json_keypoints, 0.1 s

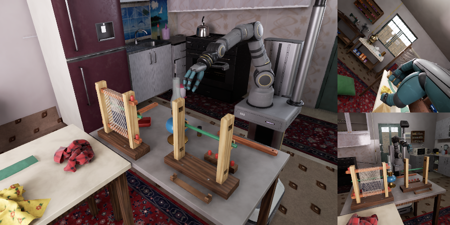R 627 -71 1195, 50 0 -86, 86 -2 50, 29, tips 13 19 104, 18 60 105, 4 60 105. Base. Camera 1288 434 1532, -64 -61 -47, -67 74 -4
{"arm": {"points": [566.5, -70.9, 1298.6, 605.7, -70.7, 1182.6, 647.8, -71.5, 1207.1], "thumb": [13.1, 18.8, 104.3], "index": [18.0, 60.3, 105.3], "middle": [3.5, 59.8, 104.8]}, "base": [0.0, 0.0, 0.000]}

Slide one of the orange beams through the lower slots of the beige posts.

{"arm": {"points": [566.5, -72.0, 1298.7, 605.7, -71.6, 1182.7, 647.8, -72.3, 1207.1], "thumb": [13.2, 18.8, 104.3], "index": [18.0, 60.3, 105.2], "middle": [3.6, 59.9, 104.8]}, "base": [-1.0, -45.0, 0.000]}
